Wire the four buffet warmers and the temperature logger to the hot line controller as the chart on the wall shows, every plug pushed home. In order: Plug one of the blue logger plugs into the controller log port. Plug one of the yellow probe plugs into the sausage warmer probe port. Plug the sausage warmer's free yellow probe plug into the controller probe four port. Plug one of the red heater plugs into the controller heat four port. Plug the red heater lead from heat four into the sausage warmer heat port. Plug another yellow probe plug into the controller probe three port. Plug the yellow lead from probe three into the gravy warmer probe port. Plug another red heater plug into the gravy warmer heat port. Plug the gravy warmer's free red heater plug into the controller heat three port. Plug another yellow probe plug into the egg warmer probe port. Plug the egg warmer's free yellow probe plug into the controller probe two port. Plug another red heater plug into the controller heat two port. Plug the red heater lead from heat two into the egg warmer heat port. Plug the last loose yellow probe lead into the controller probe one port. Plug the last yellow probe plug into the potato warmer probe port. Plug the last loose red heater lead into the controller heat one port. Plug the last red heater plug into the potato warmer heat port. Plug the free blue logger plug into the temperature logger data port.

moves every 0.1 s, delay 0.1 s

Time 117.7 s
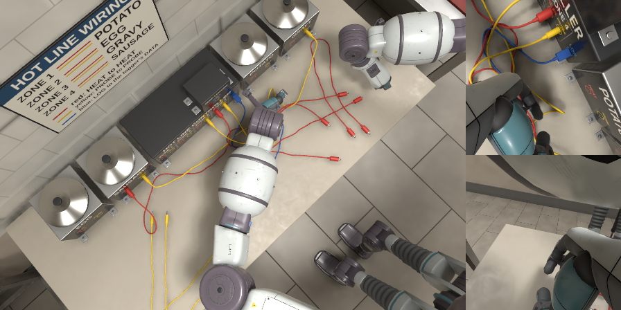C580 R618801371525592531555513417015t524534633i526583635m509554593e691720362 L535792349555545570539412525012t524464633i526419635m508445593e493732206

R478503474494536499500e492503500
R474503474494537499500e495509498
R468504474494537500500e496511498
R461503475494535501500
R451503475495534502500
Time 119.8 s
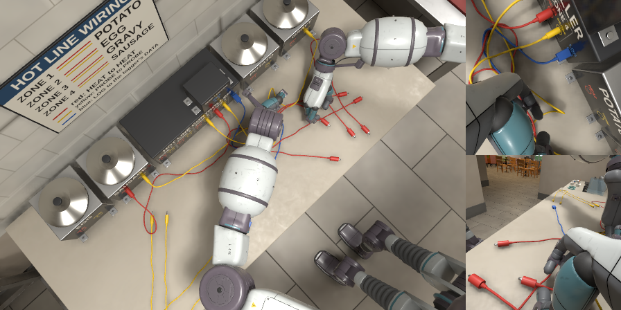C580 R572806338528591470434495425015t524534633i526583635m509554593e679731360 L535792348555545570539412525012t524464633i526419635m508445593e493733206

R507519488t500504500i500495500
R503515495
R501511498t500503500i500496500
R500508499t500499500i500499499
Rt500505499i501494497m500500497
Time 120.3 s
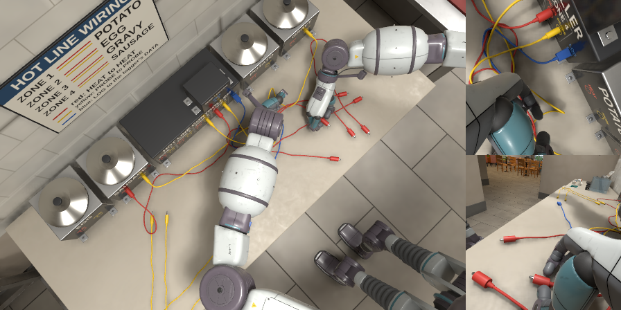C580 R575813333527591470434495425008t525537632i526578635m509554593e681734359 L535792348555545570539412525012t524464633i526419635m508445593e493732206

Rt499499501i500497499m499500500
Rt499506499i501492497m500500498
Rt500513497i502488495m500500496
Ri502488495
Rt500516495i502487494m500500496
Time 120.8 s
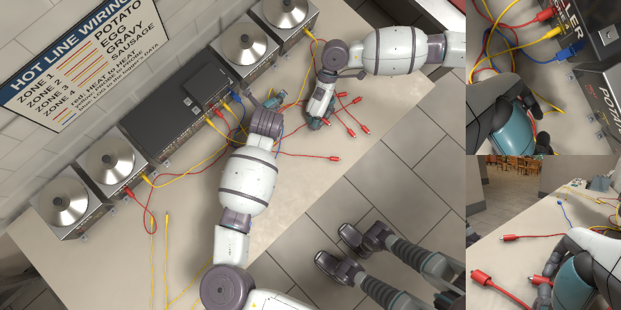C580 R575814333527592470434495425002t526540630i528570633m509554590e681734359 L535792348555545570539412525012t524464633i526419635m508445593e493733206

Rt501516495i503486493m500500496
Rt501517494m500500496
Ri503485492m500500496
Rt501518493m500500496
R501505498
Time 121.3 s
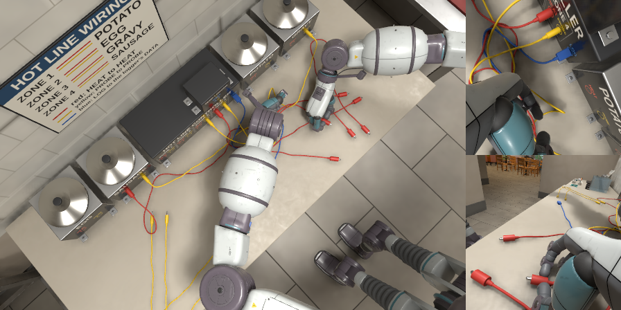C580 R575813333527592470434495425001t526541631i530570634m509554583e681734359 L535792348555545570539412525012t524464633i526419635m508445593e493733206

R501504498i503485492m500501497
R501500498
R501495498
R505489500499499500500t501518492i502483490
R514485503500496500500
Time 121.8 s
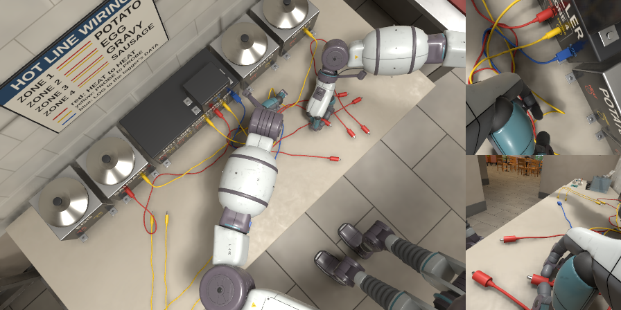C580 R575813332527591470434495425001t526542632i529570635m509555579e682734359 L535792348555545570539412525012t524464633i526419635m508445593e493733206

R527485507500492500500t500514494i501486492m500501499
R543490511500487500500t500510496i500490495m500501498
R554493515500484500500
R559496516501483499500t501511495i502488494m500499500
R560496516501482499500t502513494i503486492
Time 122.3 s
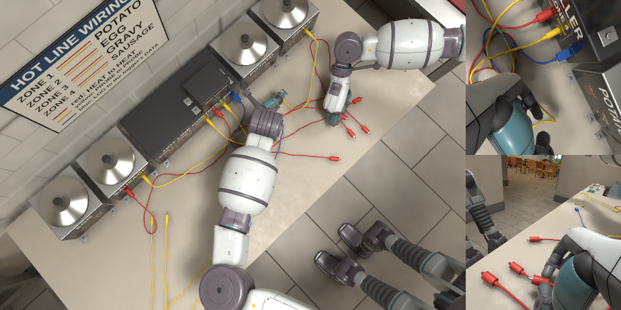C580 R592807337531592475447495415001t524542633i527571636m509556577e691728360 L535792348555545570539412525012t524464633i526419635m508445593e493732206

R561496515501481498500t502515493i503485491m500500501
R559496516501481498500t502517492i503483490e526483498
R555496517502479499500t502518491i504482489e522484498
R550496518502476499500i503482489e517486499
R544496519502473499500
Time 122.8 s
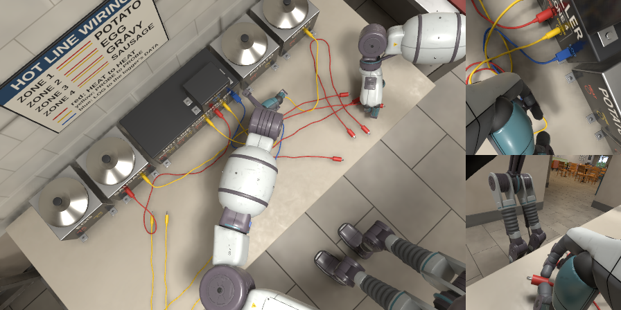C580 R622805345536592489477497403001t525542633i528571636m509556578e706720358 L535792348555545570539412525012t524464633i526419635m508445593e493732206

R538496519502471499500
R533496520502470499500
R530496519502470499500
R524497519503470499500
R517497518503470500500
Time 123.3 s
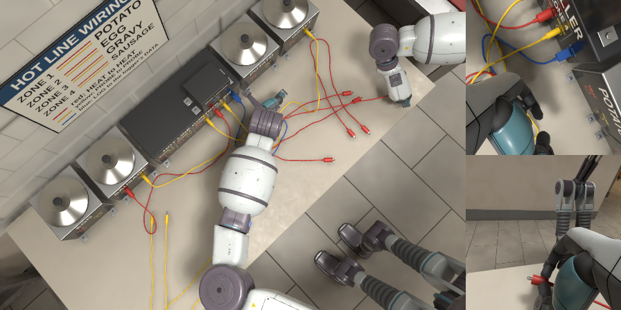C580 R641803356536593510526500403001t525542633i528570636m509556578e712716358 L535792348555545570539412525012t524464633i526419635m508445593e493733206

R512497518502470500500
R508497518502470501500
R502497517502470501500e500494501
R496497517502470501500e498494502
R490498517502470501500e496496502
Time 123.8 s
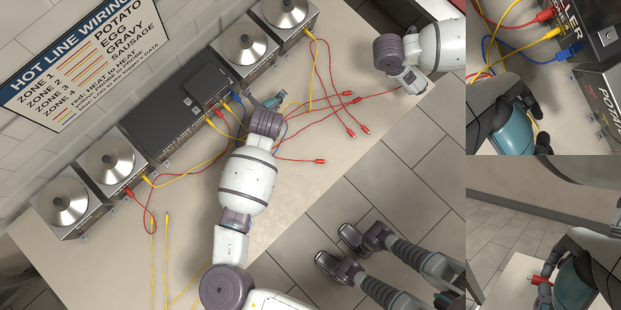C580 R646801366523593528571504429001t525542633i528570636m509556578e715713357 L535792348555545570539412525012t524464633i526419635m508445593e493733206

R485499516501470502500
R480498516501470502500
R475499516501470502500
R468499516501470502500
R462499515501470502500
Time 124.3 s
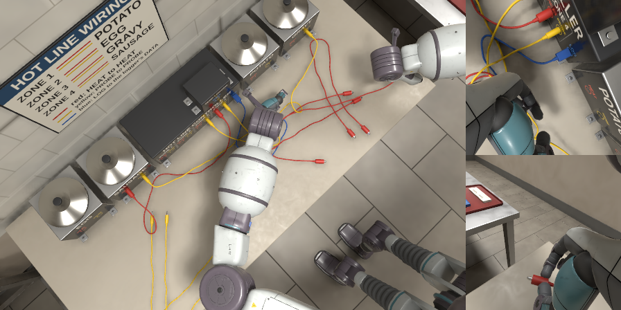C580 R638800374502593536596508474001t525542633i528570636m509556578e712712358 L535792348555545570539412525012t524464633i526419635m508445593e493732206

R457499515501470502500
R453500514501472503500e481498506
R448500512500475503500
R443500509500477502500
R440501507500480502500
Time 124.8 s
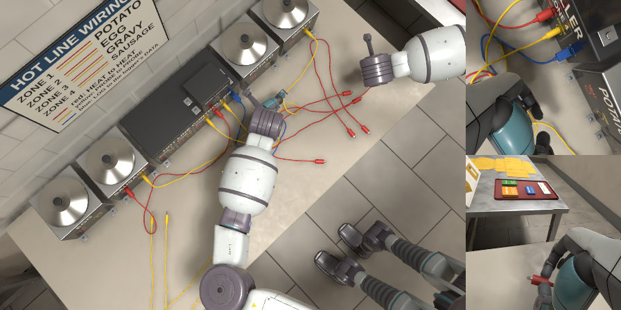C580 R612800382481593530596511526001t525542633i528570636m509556578e700713362 L535792348555545570539412525012t524464633i526419635m508445593e493732206

R437501507500481502500
R436501506500482502500
R436501506500482502500e457502505
R436501506500483502500
R440501508500484502500
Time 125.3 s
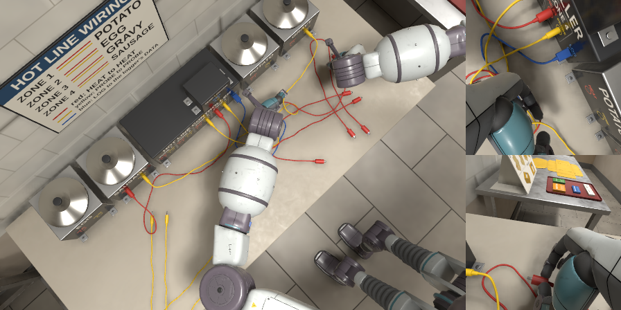C580 R584801385472593522584513552001t525542633i528570636m509556578e684715364 L535792348555545570539412525012t524464633i526419635m508445593e493732206

R449503511500488502500
R461504513500492501500
R475505512500496501500
R486503509
hold
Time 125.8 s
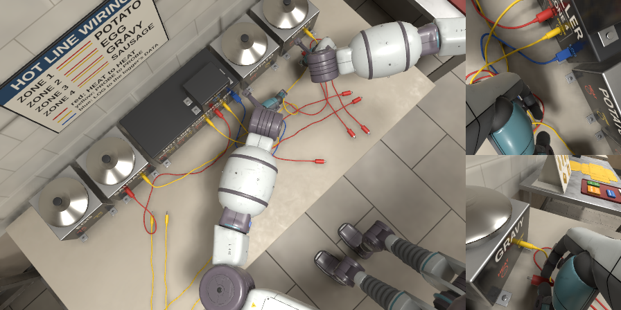C580 R561803390468593516573514566001t525542633i528570636m509556578e668716364 L535792348555545570539412525012t524464633i526419635m508445593e493732206

R498500501
Rt502514494i502486492
Rt501510496i501490494m500500499
Rt501508497i500491495
R500500500
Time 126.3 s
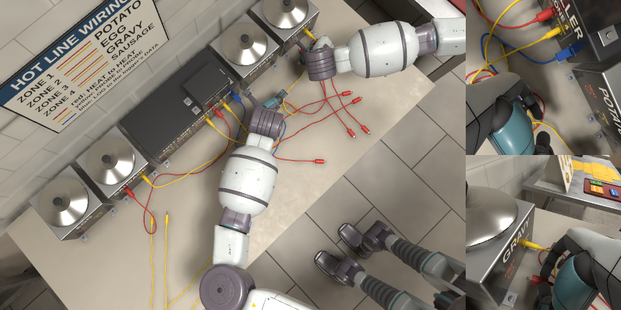C580 R560803391467593516573515566001t525542633i530571636m509556578e667717364 L535792348555545570539412525012t524464633i526419635m508445593e493732206

Rt501508496m500500501
hold
R498500502500501500500
R495501504500502500500
R492501507500504499500
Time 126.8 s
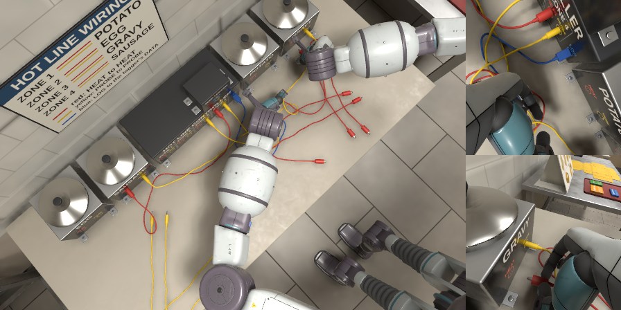C580 R560803391467593516574515566001t524542633i528570636m509556578e666717364 L535792348555545570539412525012t524464633i526419635m508445593e493732206

R490501509500504499500
R489500511500503499500
R490500511
R493500508500501500500
R496500505
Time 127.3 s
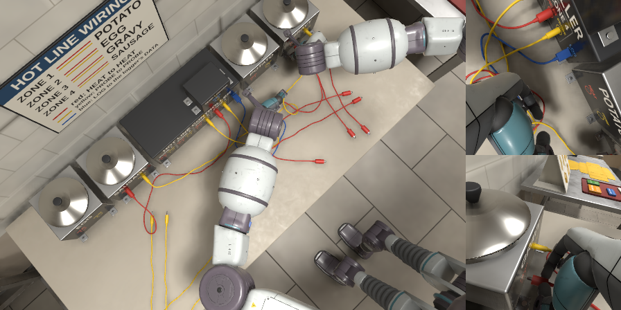C580 R555804396469593518577514562001t524542633i528570636m509556578e660718364 L535792348555545570539412525012t524464633i526419635m508445593e493732206

R497500503t501509496
R497500504t502511495i502489494
R496500504500501500500t502513494i502487492
R496500504t503515493i502485491
R495500504t503516492i503484490
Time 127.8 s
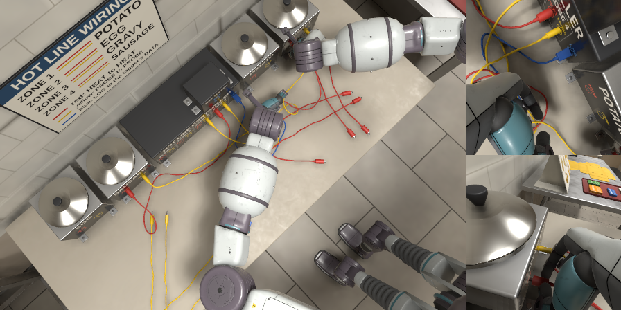C580 R554803397469593518578514561001t523542633i528571636m509556578e658718363 L535792348555545570539412525012t524464633i526419635m508445593e493732206

R495500505t504518491i504482489
R495500506
R495500506500501500500
R495500506
R495501505
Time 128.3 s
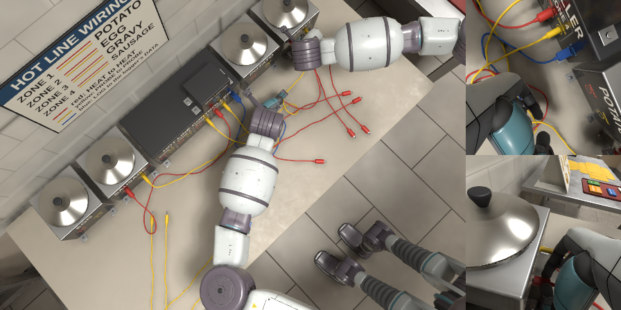C580 R552803399469593518578514561001t522542633i527571636m509556578e656718363 L536792348555545570540412525012t524464633i526419635m508445593e493732206

R497500504
hold
hold
Rt504512495i503487493 L501501498498505502500t500502500i500499500
Rt501503499i501497499 L503500494497510505500
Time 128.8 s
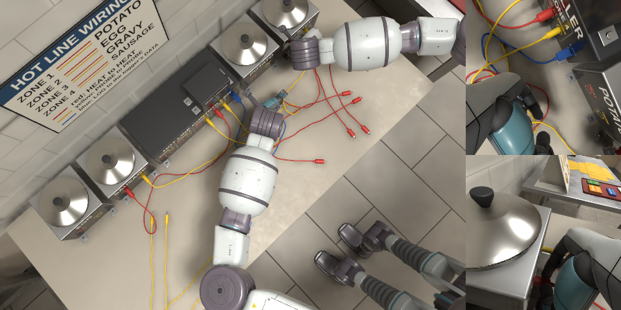C580 R552803399469593518578514561001t522542633i527571636m509556578e656718363 L535792348555545570539412525012t524464633i526419635m508445593e493732206

R498500502t500499500i499500500 L506498488496518509500i500499500
R499500501i499501500 L509499482495524513500
R501500498t500498500 L511499478496529515500
R503497496i500501500 L513499477497531517500
R506491494t500496500i499504499 L514501476499532517500
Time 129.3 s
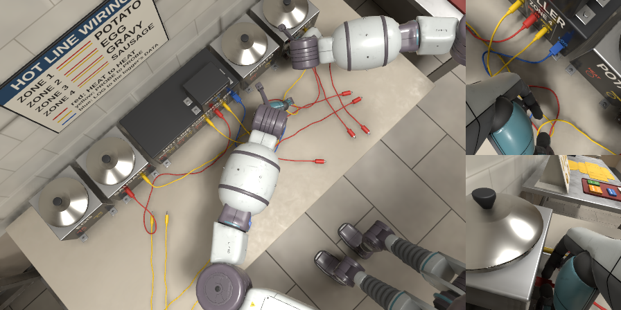C580 R552803399469593518578514561003t521541633i527572637m509556578e656718363 L539792340566559547561422513014t524466633i526418635m508445593e491726208

R507483491499500501500t501493500i499510498m500499505 L514501476501531517500
R503475482497498504500t502491502i499511499m500498509 L514503475504531516500
R495471472493497508500t502495501i499507500m500498509 L515504475505531516500
R484471460488495513500t502499500i500502500m500500507e519490503 L515505474507532515500e493488486
R475476450484493517500m500500505 L515504474509532514500
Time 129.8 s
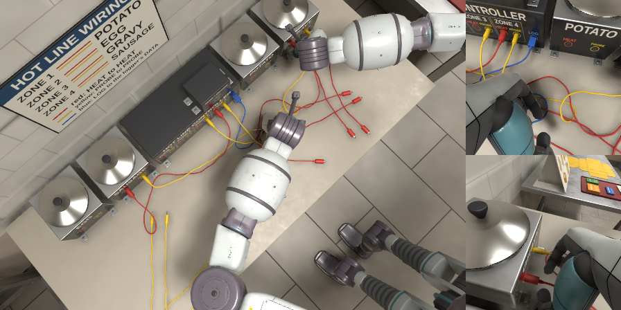C580 R553794392464592514576521561016t523532634i526583635m509554587e663715364 L546794326562578514577444471014t524466633i526418635m508445593e489719205

R470483444481491519500i500499500m500500504 L515506474511531513500
R468491441479491520500t500501500 L515507473512531511500
R467496441478491520500 L514508473513531509500
R467503441477490520500 L514508473514531508500
R467512441477490519500e503524494 L514510473515531506500
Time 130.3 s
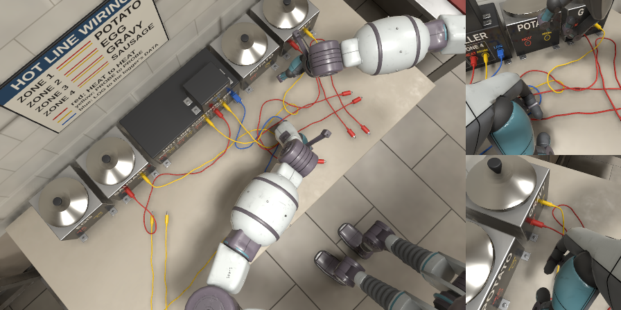C580 R537786363437575481555561557014t524534633i526583635m509554592e669717364 L553797312546589500557471423014t524466633i526418635m508445593e485717194

R469517445479491517500e500526493 L514511473516532504500e495498466
R475517458483493513500 L512512473516531501500e495494468
R484515472488496509500 L511512475515528500500e496491476
R492508487494498506500 L508510481511521498500e497489486
R497503495 L506506489507514498500
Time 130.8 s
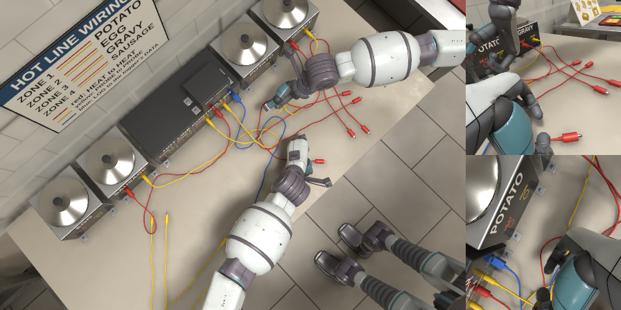C580 R523792336426547452530587538014t524534633i526583635m509554593e669730361 L560803297539592502505501400014t524466633i526418635m508445593e482715177

R500500500 L502503495503507498500
hold
hold
hold
L504503502
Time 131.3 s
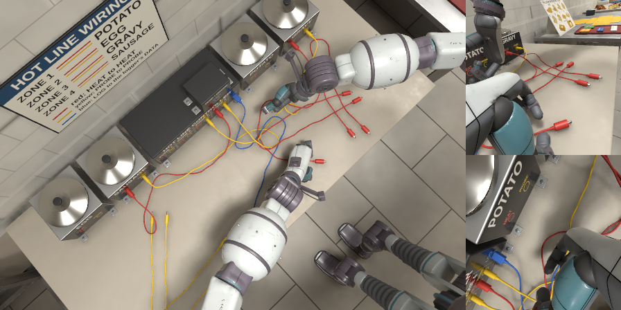C580 R522792336425545451528588538014t524534633i526583635m509554593e669730361 L561805295541591503496505400014t524466633i526418635m508445593e482712177

L511507504
L518513506
L521516507t500498500i500502500
L517518506t500495500i500505500
L510517503i501505500
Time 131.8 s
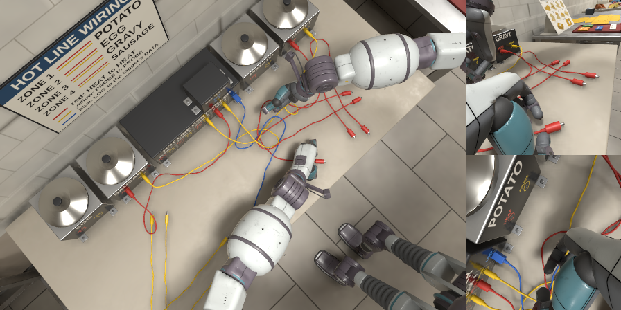C580 R522792336425545451528588538014t524534633i526583635m509554593e669730361 L567809297541591502496504400013t524466633i526418635m508445593e484720181

L504514501i501505500
L501509500
Li500501500
L500506500t499500502
Lt499500502
